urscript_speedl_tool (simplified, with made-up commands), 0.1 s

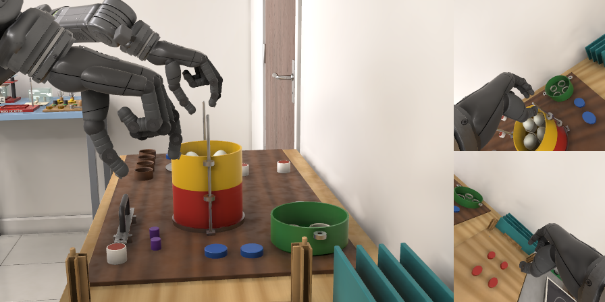R -90 155 615, 25 97 6, 93 -26 25, 28, tips 15 17 124, 15 77 126, 7 44 74, -10 40 66, -22 39 59. L -53 175 1103, 30 95 3, -95 30 -8, 26, tips 15 -27 125, 23 -67 125, 7 -68 126, -10 -40 66, -22 -39 59. Base. Camera 456, 0 24 97, 100 2 0

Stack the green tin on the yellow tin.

right: speedl(in_tool([0.000, 0.000, 0.000, 0.00, 0.00, 0.00]), a=5)
right: rq_move(179)
right: set_thumb([0.000, 0.000, 0.000])
right: set_index([0.000, 0.000, 0.000])
right: set_middle([0.000, 0.000, 0.000])
right: set_ring([0.000, 0.000, 0.000])
right: set_little([0.000, 0.000, 0.000])
left: speedl(in_tool([0.131, -0.171, 0.084, 0.08, -0.09, -0.23]), a=5)
left: rq_move(187)
left: set_thumb([0.000, 0.000, 0.000])
left: set_index([0.000, 0.000, 0.000])
left: set_middle([0.000, 0.000, 0.000])
left: set_ring([0.000, 0.000, 0.000])
left: set_little([0.000, 0.000, 0.000])
set_base([0.000, 0.000, 0.00])
